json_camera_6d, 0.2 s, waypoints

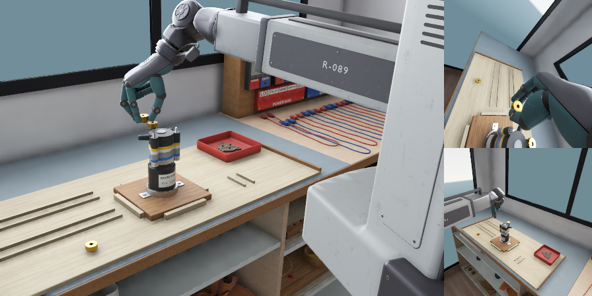R -171 -70 1002, -3 92 39, -97 6 -22, 15, tips 15 32 122, 24 59 122, 6 64 123, -8 28 65, -17 31 57. Base. Camera 572, 3 -92 -38
{"arm": {"position": [-0.171, -0.070, 1.002], "rotation": [0.222, 0.387, -0.895, -0.975, 0.059, -0.216], "gripper": 0.015, "thumb": [0.015, 0.032, 0.122], "index": [0.024, 0.059, 0.122], "middle": [0.006, 0.064, 0.123], "ring": [-0.008, 0.028, 0.065], "little": [-0.017, 0.031, 0.057]}, "base": [0.000, 0.000, 0.000]}

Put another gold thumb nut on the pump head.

{"arm": {"position": [-0.155, -0.072, 1.051], "rotation": [0.446, 0.355, -0.822, -0.895, 0.152, -0.420], "gripper": 0.000, "thumb": [0.016, 0.044, 0.117], "index": [0.023, 0.054, 0.121], "middle": [0.006, 0.056, 0.120], "ring": [-0.008, 0.028, 0.063], "little": [-0.016, 0.031, 0.058]}, "base": [0.000, 0.000, -0.001]}
